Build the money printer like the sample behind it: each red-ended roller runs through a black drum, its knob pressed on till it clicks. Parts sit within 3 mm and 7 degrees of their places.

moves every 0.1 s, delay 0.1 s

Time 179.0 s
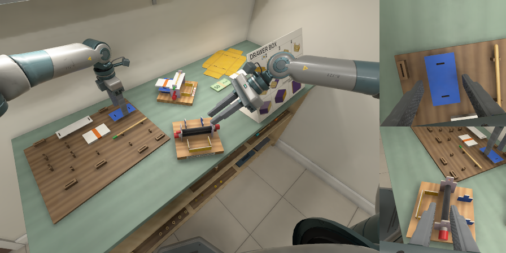C549 R518614358430571488482500598028e637556321 L421637393500600500570500429076e389553315

L500511499
hold
hold
L500500498500500500479
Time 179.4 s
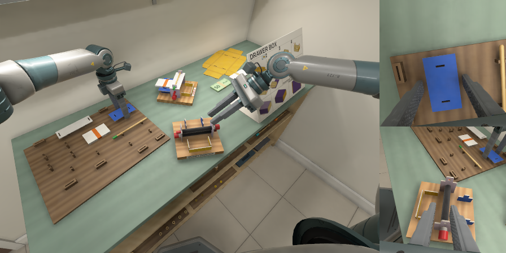C549 R518614358430571488482500598028e637556321 L421641393500600500570500429076e390556315

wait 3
L499499498500500500495
hold
hold
R504498500 L499491499
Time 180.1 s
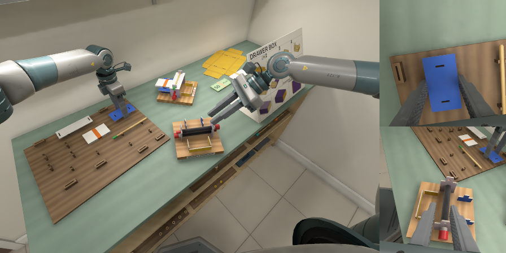C549 R518614358430571488482500598028e637556321 L421641393500600500570500429059e390556315

R511497502 L501483499
R521497504 L511474496501502499500
R529497506 L525471493502505497500
R533498507 L543472488503509495500
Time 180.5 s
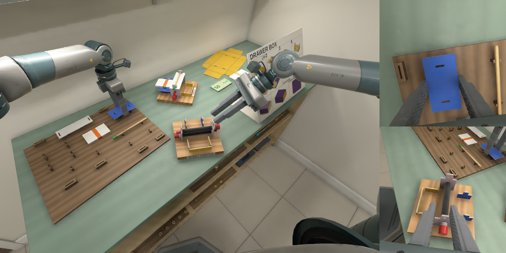C549 R522613359430571488483500598028e639556320 L423636393501600500569500428059e390554315

R534499508 L557476485504512493500
R528500507 L566479483504514491500
R522501505 L570480482504515491500
R512501502 L571480481504515490500
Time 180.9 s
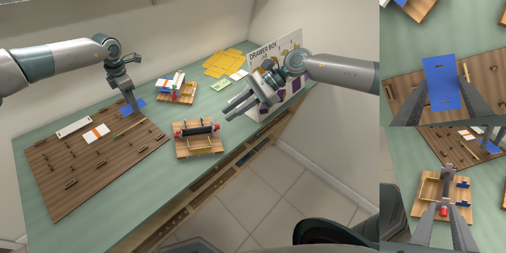C549 R533613362430571488482500598028e643556314 L440628389508600504560499420059e389550315

L571480481504515491500
L572480481504515490500
R500499499 L572481480504515491500
L572483480504515490500
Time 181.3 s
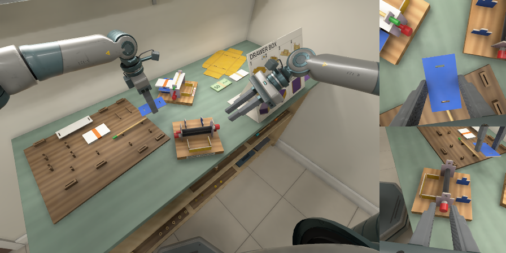C549 R535614363430571488482500598028e644556313 L463622384518598507545498411059e392549316

L573487480504515490500
L572492480505515490500
L571498480505515491500
L561506483504513492500e526512510
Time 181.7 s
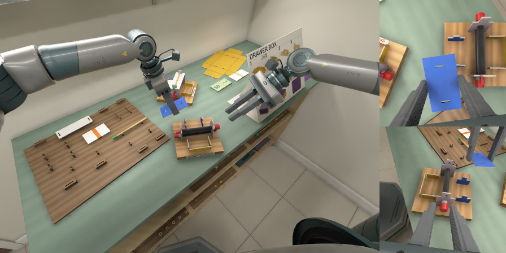C549 R535614363430571488482500598028e644556313 L486619378529595507530498405059e399550319

L550513485503511493500e523516508
L532518490502507495500
L517519494
L506514497
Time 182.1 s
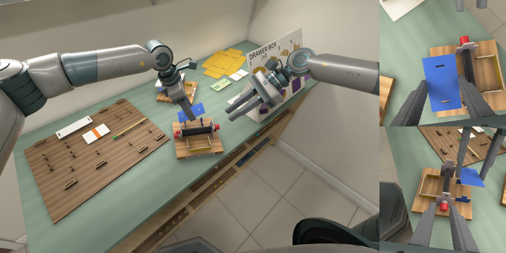C549 R535614363430571488482500598028e643557313 L502623374536593507518500402059e405554322

hold
L500502499
hold
hold
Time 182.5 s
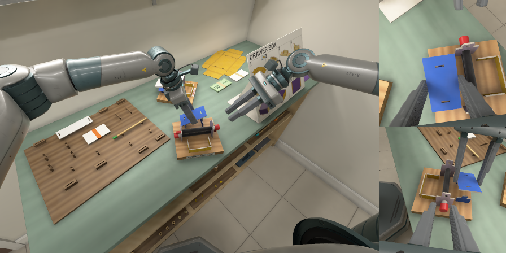C549 R535614363430571488482500598028e644557313 L503626373537593507518500402059e406557322

hold
L499500499
L499502499500501500500
hold
L500502498
L501501498
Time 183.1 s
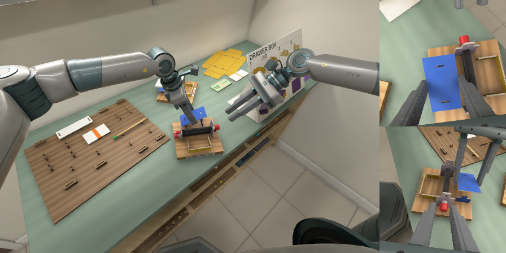C549 R535614363430571488482500598028e644557313 L503627374537593506517500402059e407557322

hold
L501501499500500501500
L501501499500500502500
L500502499499500505500
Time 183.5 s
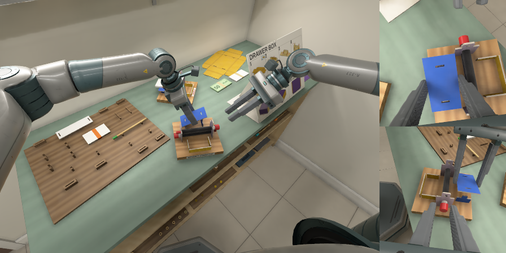C549 R535614363430571488482500598028e644557313 L503628373537593506517500401059e407558323

L500502499499500509500
L500503499498500511500
L500503499498500512500
L500503499499500511500
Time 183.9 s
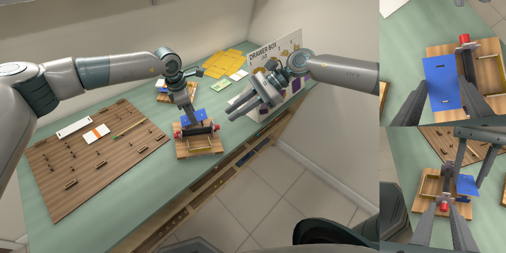C549 R535614363430571488482500598028e644557313 L504629373530595505517500401059e412556324

L499502499499500509500
hold
hold
hold
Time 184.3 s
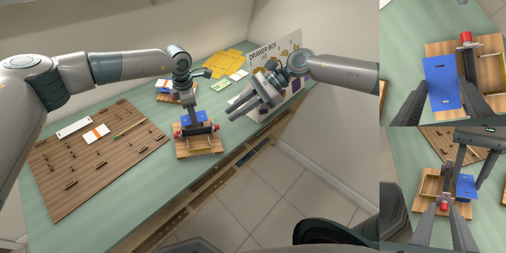C549 R535614363430571488482500598028e643557313 L504630374520598503517500401059e419553326

hold
L499502499
L499504498500500501500
L499506498
L499506499
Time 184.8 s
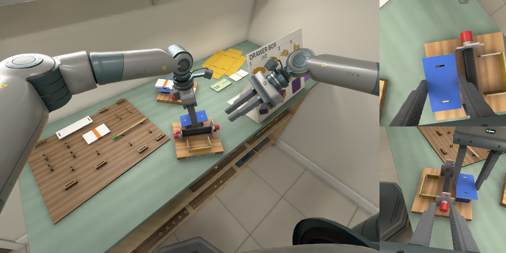C549 R535614363430571488482500598028e643557313 L504630374519598503517500401059e419553326

hold
hold
hold
hold
